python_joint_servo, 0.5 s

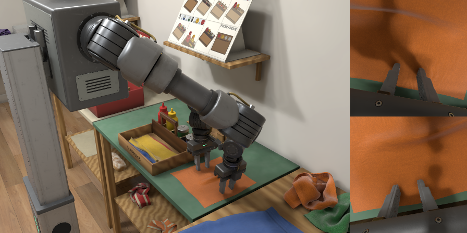R joints 50 32 -88 75 -54 -18 32, 463 -231 15, 0 17 -99, 100 1 0, 34. L joints 59 -19 -119 34 -52 0 -124, 475 -63 14, -1 -8 -100, -100 7 0, 33. Torso joints 921. Base. Camera -251 -1052 842, 47 77 -44, 85 -53 -3
right.servo_j([0.865, 0.555, -1.542, 1.302, -0.941, -0.321, 0.564])
right.gripper.move(0.034)
left.servo_j([1.021, -0.326, -2.084, 0.595, -0.904, -0.003, -2.167])
left.gripper.move(0.033)
torso.move(0.921)
base.move(0.000, 0.000, 0.000)

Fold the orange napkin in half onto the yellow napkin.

right.servo_j([0.865, 0.553, -1.542, 1.297, -0.940, -0.317, 0.561])
left.servo_j([1.027, -0.273, -2.045, 0.688, -0.914, -0.062, -2.098])
